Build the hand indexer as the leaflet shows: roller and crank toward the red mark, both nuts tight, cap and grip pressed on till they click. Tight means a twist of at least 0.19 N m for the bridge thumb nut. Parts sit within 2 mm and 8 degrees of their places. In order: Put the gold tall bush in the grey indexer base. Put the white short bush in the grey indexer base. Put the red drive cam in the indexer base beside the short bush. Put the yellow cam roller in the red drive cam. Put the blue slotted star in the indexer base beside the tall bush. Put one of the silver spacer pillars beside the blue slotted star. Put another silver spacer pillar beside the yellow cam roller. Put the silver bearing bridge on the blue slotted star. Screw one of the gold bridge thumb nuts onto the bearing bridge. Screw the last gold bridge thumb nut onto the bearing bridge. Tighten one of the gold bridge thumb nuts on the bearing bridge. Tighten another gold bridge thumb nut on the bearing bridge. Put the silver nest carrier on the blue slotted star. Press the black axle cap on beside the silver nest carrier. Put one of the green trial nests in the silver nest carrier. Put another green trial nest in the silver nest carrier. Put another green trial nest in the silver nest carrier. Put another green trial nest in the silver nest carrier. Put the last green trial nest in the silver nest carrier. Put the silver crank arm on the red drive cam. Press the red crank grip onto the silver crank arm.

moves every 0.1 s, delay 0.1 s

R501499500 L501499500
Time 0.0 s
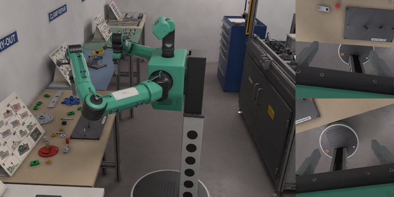C525 R448678748500600501515500599110e462663831 L404668646500600500516500599110e438653569

R501498500 L501498500
R501495500e500496500 L502494500e499496501
R502490501e501491500 L502489501e499491501
R502485501e501487500 L502485501e499485502
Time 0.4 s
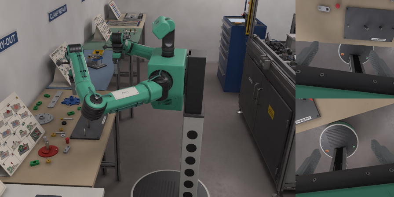C525 R448677747500600501515499599110e462662830 L404666646500600500516500599110e438653569

R502482500e500484500 L501482501e499482501
R501478500e500480500 L501478500e499480501
R501474500e499477500 L501474500e498477502
R501472500e499476499 L502471500e498476503
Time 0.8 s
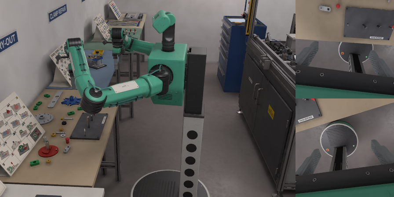C525 R448668748500600501515500599110e462654831 L404658646500600500516500599110e438645569

R502477500e499480499 L502476500e498480502
R502478501e500480500 L501478500e499480501
R501480501e500482500 L501480500e499481501
R501481500e500483500 L501481501e499483501
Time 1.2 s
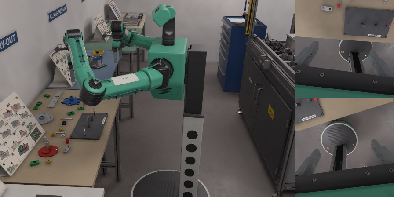C525 R448657748500600501515499599110e462642830 L404646646500600500516500599110e438633569

R501483500e500485500 L502484501e498485502
R501481500e500483500 L502481500e499483501
R501482500e500483500 L501481500e499482501
R502482500e500484500 L501482500e499483501
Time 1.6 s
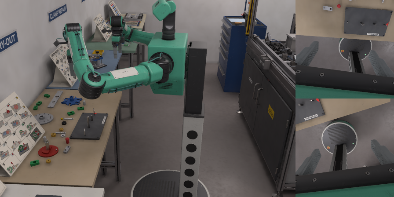C525 R448650748500600501515500599110e462636830 L404639646500600500516500599110e438627569

R502480500e500482500 L502480500e499481501
R501478500e500480500 L502477501e499479501
R502479501e500481500 L502479501e498481502
R502479501e500481500 L501479500e499480501
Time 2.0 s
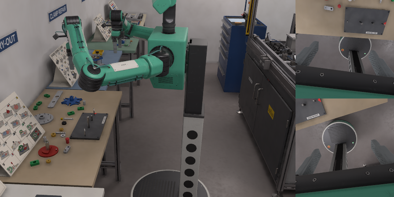C525 R448641747500600501515499599110e462627830 L404631646500600500516500599110e438618569

R501480500e500482500 L501480500e499480501
R501479500e500480500 L502478500e499480501
R502478500e500480500 L502478501e499480501
R502480500e500482500 L501480501e499481501
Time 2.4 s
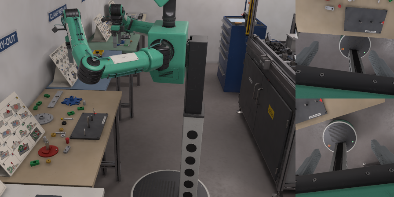C525 R448631748500600501515499599110e462616830 L404621646500600500516500599110e438607569

R502481500e500483500 L501481500e499482501
R501479501e500481500 L501478500e499480501
R501481501e500483500 L502480500e498483502
R501481500e500483500 L502481501e498483502
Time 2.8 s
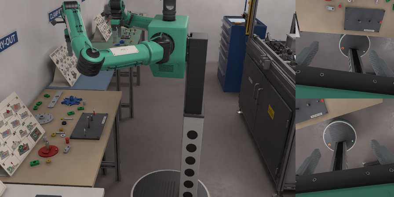C525 R448624748500600501515499599110e462610830 L404613646500600500516500599110e438601569

R502480500e500481500 L502481501e499480501
R502483500e501483501 L502483500e500481500
R502487500e501487501 L502486500e500485500
R501491500e501492501 L501491500e500491500
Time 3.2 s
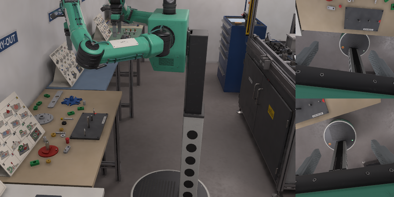C525 R448616747500600501515500599110e462602830 L404606646500600500516500599110e438592569

R501496501
L501498501
hold
hold
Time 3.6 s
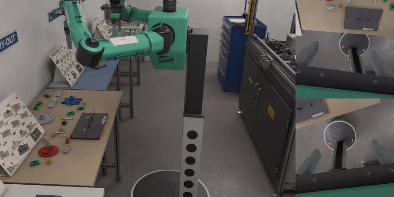C525 R448615748500600501515499599110e462599831 L404605646500600500516500599110e438590569

L502498500
hold
B504501501
B511503502
B519505504
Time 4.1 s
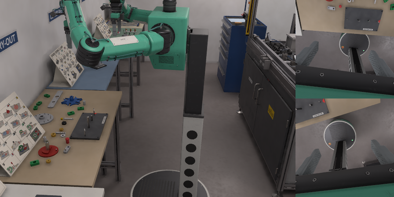C525 R448615747499600501515500599110e461599831 L404604646500600500515500599110e438590569

B526507505
R497500499 B533509506
B539510507
B544512509
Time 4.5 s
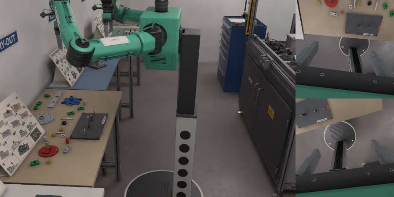C525 R431615744500600500513500599110e443599827 L388605642500600500514500599110e424590565

B547513510
B551514510
B553514510
B553514510
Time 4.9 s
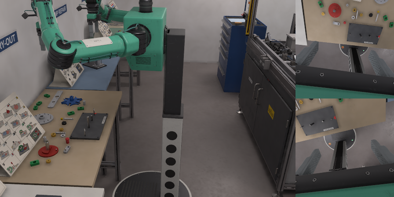C525 R407615738500600501510500600110e416599822 L368604634500600500511500599110e406590559

B552514511
B550514510
B548513509
B543511509
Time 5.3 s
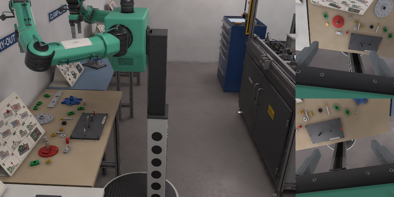C525 R383615731500600501507499600110e390599815 L346605627500600500508500600110e387590552

B538510508
B533509506
B526507505
B518504504
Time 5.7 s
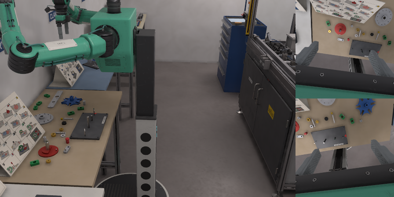C525 R367615726500600501505499600110e372599810 L333605621500600500505500600110e375590547

B510503502
hold
hold
hold
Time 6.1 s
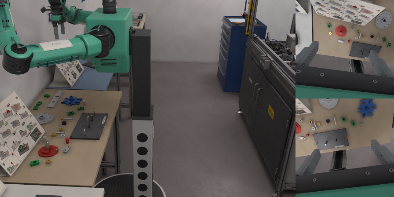C525 R365615725499600501504499600110e369599809 L331604620500600500505500600110e373590546

hold
hold
hold
hold
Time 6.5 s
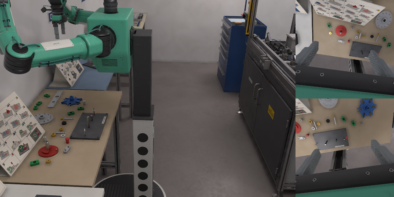C525 R364615726500600500504500600110e369599810 L331605620500600500505500600110e373590547

hold
L506515505500505501500e503498498
L509532510500511501500e508497493
L510542512500515500500e507502493
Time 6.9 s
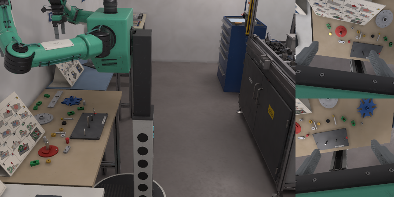C525 R365615726500600501504500600110e369599809 L332612622500600500513500599110e375589545

L511547513500517500460e503512496
L512550514500518500460e499519500
L512549515500518500460
L512548515501517500466
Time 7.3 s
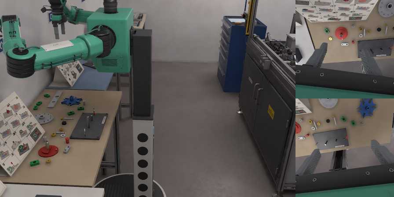C525 R364615725500600501504499600110e369599810 L337633628500600500539500592055e375596544

L512548514501517500500
L513549514500518500500
L513549514500518501500
L512548514500517501500e495518507
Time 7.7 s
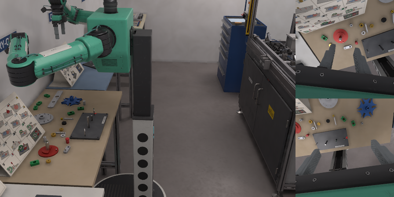C525 R365615725500600501504499600110e369599810 L341653633500600500559500581040e375603546

L512548514500517500500
L511548514500517500500
L512549514501517500500
L512548513501517500500
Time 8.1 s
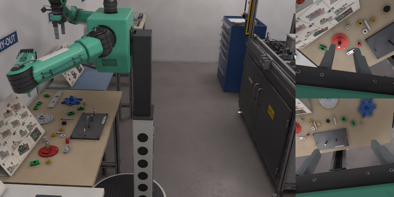C525 R364615726500600501504500600110e369599809 L345675639500600500578500563040e373613549

L512548513500518501500
L512549514500518501500
L512548514500517500500e494522516
L512548514500517500500e494520516
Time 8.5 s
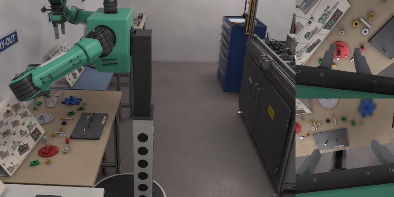C525 R365615726500600501504499600110e369599809 L350697645500600501592500539040e371624554

L512549514500518501500e495522517
L512548513500517500500e496523518
L512549513500517500500e496523519
L510547512501516501500
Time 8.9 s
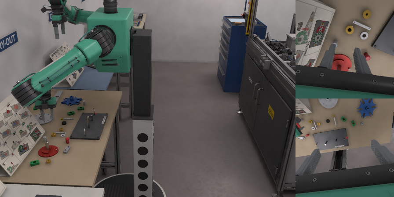C525 R365615726500600501504500600110e369599810 L355718651501600500599499514040e369633562

L510546511501514501500
L507537507500509500500
L505528504500505500500
L502514502
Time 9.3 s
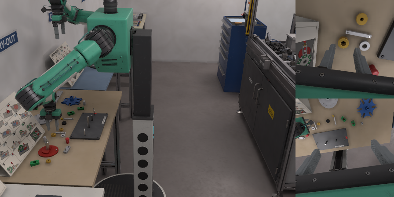C525 R365615726500600500504500600110e369599809 L358737655500600501600500496040e368643570

L501503500
hold
hold
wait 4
L500506499
